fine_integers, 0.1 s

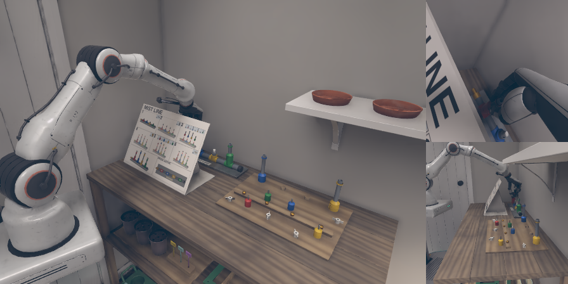R 722 376 111, 0 0 -100, 67 74 0, 5, tips 21 52 176, 34 80 178, 8 77 177, -14 57 90, -30 56 81. Base. Camera 110 -726 639, 52 74 -41, 82 -57 2
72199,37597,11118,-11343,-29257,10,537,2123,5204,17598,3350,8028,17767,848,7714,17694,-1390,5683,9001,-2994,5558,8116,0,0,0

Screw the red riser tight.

72192,37655,11085,-12206,-28893,-115,0,2224,6118,17294,3249,7591,17607,830,7381,17546,-1390,5685,8594,-2925,5652,7846,-8,-8,0
